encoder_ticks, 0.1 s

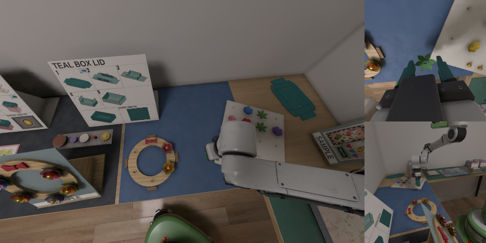R joints 37 76 -121 139 57 -82 68, 624 149 77, 0 0 -100, 64 -77 0, 57. Torso joints 479. Base. Head 29 66. Camera 495 223 575, 36 20 -91, 48 -88 0
2470,2909,675,3626,2700,1116,2824,57,479,0,0,2048,2372,2797

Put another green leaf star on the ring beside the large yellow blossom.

2392,2869,672,3647,2674,1073,2928,57,480,0,0,2048,2372,2797
